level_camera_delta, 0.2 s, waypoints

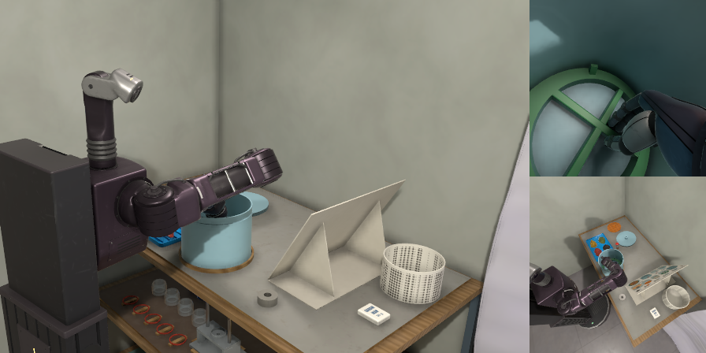R -110 794 1513, -17 97 -15, 71 23 67, 13, tips 12 25 105, 20 50 106, 5 51 105, -9 36 47, -18 35 43. Base. Camera 835, 1 34 94, 100 -4 0

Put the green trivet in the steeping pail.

R500460500500500500523t501490499i500513499m500511500r500499503l500499503 B500500500
